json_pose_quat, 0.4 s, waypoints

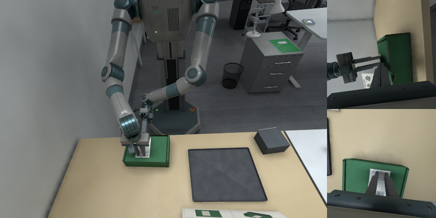R 757 -136 90, 0 0 -100, 0 -100 0, 22. L 671 -136 94, 97 0 -23, -23 0 -97, 0. Base. Camera 1146 82 883, -66 -11 -74, -6 99 -9
{"right": {"position": [0.757, -0.136, 0.090], "rotation": [0.001, 1.000, -0.001, 0.000], "gripper": 0.022}, "left": {"position": [0.671, -0.136, 0.094], "rotation": [0.439, -0.553, 0.555, -0.440], "gripper": 0.000}, "base": [0.000, 0.000, 0.000]}

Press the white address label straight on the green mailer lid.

{"right": {"position": [0.757, -0.136, 0.086], "rotation": [-0.004, 1.000, -0.001, 0.002]}, "left": {"position": [0.670, -0.136, 0.095], "rotation": [0.439, -0.553, 0.555, -0.439], "gripper": 0.014}}
